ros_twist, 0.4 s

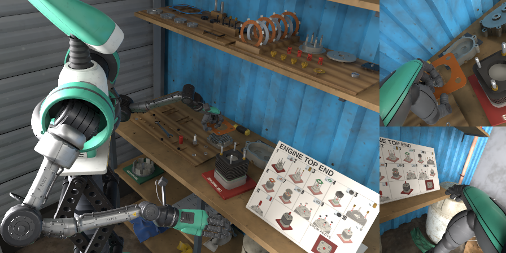R 383 -293 166, 51 29 -81, 84 -38 39, 96, tips 15 -21 118, 21 115 119, 4 116 120, -12 116 116, -28 111 97. L 488 219 205, 10 -5 -99, -89 -44 -7, 7, tips 17 -31 107, 18 -61 108, 6 -44 66, -10 -42 58, -22 -41 52. Base. Camera 184 -1098 1038, 13 84 -52, 99 -12 5

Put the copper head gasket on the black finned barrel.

right_twist: {linear: {x: 0.000, y: 0.000, z: 0.000}, angular: {x: 0.00, y: 0.00, z: 0.00}}
right_gripper: {position: 0.096}
right_thumb: {thumb_x: 0.000, thumb_y: 0.000, thumb_z: 0.000}
right_index: {index_x: 0.000, index_y: 0.000, index_z: 0.000}
right_middle: {middle_x: 0.000, middle_y: 0.000, middle_z: 0.000}
right_ring: {ring_x: 0.000, ring_y: 0.000, ring_z: 0.000}
right_little: {little_x: 0.000, little_y: 0.000, little_z: 0.000}
left_twist: {linear: {x: 0.053, y: -0.197, z: 0.021}, angular: {x: -0.03, y: -0.05, z: -0.09}}
left_gripper: {position: 0.003}
left_thumb: {thumb_x: 0.000, thumb_y: 0.000, thumb_z: 0.000}
left_index: {index_x: 0.000, index_y: 0.000, index_z: 0.000}
left_middle: {middle_x: 0.000, middle_y: 0.000, middle_z: 0.000}
left_ring: {ring_x: 0.000, ring_y: 0.000, ring_z: 0.000}
left_little: {little_x: 0.000, little_y: 0.000, little_z: 0.000}
cmd_vel: {linear: {x: 0.000, y: 0.000}, angular: {z: 0.000}}
